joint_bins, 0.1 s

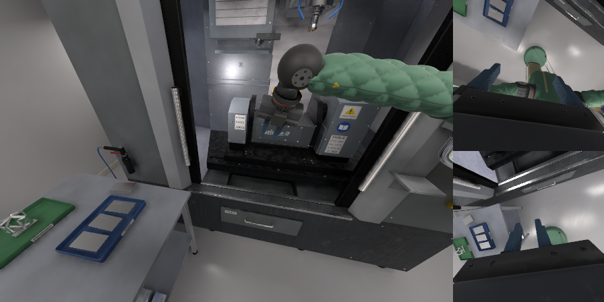R joints 108 54 -82 134 -87 91 -81, 582 -161 532, 35 7 -93, -28 -94 -18, 27. L joints 161 53 -105 112 -35 113 -116, 417 263 870, 0 0 -100, 0 -100 0, 110. Torso joints 829. Base. Head -3 33. Camera 148 -1 758, 83 -4 -55, -5 -100 0

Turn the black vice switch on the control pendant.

128 128 128 128 128 128 128 63 128 128 128 128 128 128 128 255 128 127 115 126 128 128
